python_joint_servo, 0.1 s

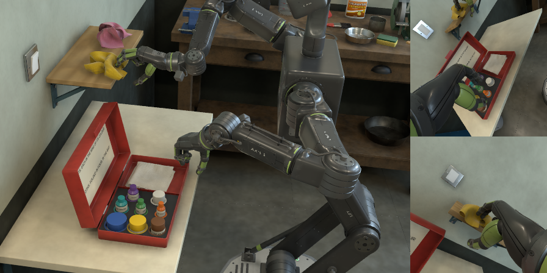R joints 119 11 -120 106 -155 82 -62, 592 5 1156, 74 -2 -67, 67 -2 74, 65, tips 15 6 125, 23 87 126, 6 85 125, -10 40 66, -21 40 59. L joints 87 104 -78 130 106 -55 -16, 339 337 1053, 8 -6 -100, -78 62 -10, 40, tips 15 -19 124, 24 -74 125, 6 -75 125, -10 -40 66, -22 -39 60. Torso joints 440. Base. Camera 210 1626 1965, 6 -84 -53, -99 -10 5
right.servo_j([2.076, 0.189, -2.090, 1.856, -2.700, 1.434, -1.079])
right.gripper.move(0.065)
right.move_thumb(0.015, 0.006, 0.125)
right.move_index(0.023, 0.087, 0.126)
right.move_middle(0.006, 0.085, 0.125)
right.move_ring(-0.010, 0.040, 0.066)
right.move_little(-0.021, 0.040, 0.059)
left.servo_j([1.517, 1.823, -1.366, 2.268, 1.854, -0.956, -0.271])
left.gripper.move(0.040)
left.move_thumb(0.015, -0.019, 0.124)
left.move_index(0.024, -0.074, 0.125)
left.move_middle(0.006, -0.075, 0.125)
left.move_ring(-0.010, -0.040, 0.066)
left.move_little(-0.022, -0.039, 0.060)
torso.move(0.440)
base.move(0.000, 0.000, 0.000)

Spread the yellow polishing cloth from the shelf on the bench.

right.servo_j([2.053, 0.162, -2.128, 1.856, -2.800, 1.494, -1.023])
right.gripper.move(0.058)
right.move_thumb(0.015, 0.009, 0.125)
right.move_index(0.023, 0.083, 0.126)
right.move_middle(0.006, 0.081, 0.125)
right.move_ring(-0.010, 0.040, 0.067)
left.move_index(0.023, -0.074, 0.125)
left.move_middle(0.006, -0.074, 0.125)
left.move_ring(-0.010, -0.040, 0.067)
left.move_little(-0.021, -0.039, 0.060)
